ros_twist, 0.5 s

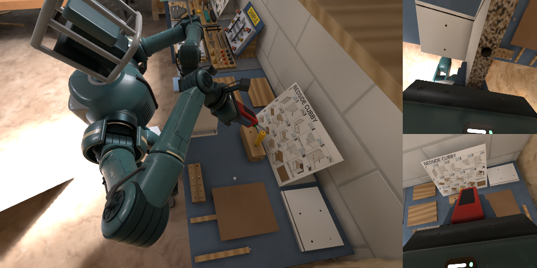R 453 -191 1251, 71 -1 -71, 0 -100 1, 42. L 305 -21 1141, 0 -7 -100, 0 -100 7, 16. Base. Camera 263 -522 1712, 9 53 -85, 99 -15 1

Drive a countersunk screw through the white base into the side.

right_twist: {linear: {x: 0.000, y: 0.000, z: 0.000}, angular: {x: 0.00, y: 0.00, z: 0.00}}
right_gripper: {position: 0.020}
left_twist: {linear: {x: 0.001, y: -0.004, z: -0.182}, angular: {x: 0.04, y: 0.01, z: 0.01}}
left_gripper: {position: 0.000}
cmd_vel: {linear: {x: 0.000, y: 0.000}, angular: {z: 0.000}}
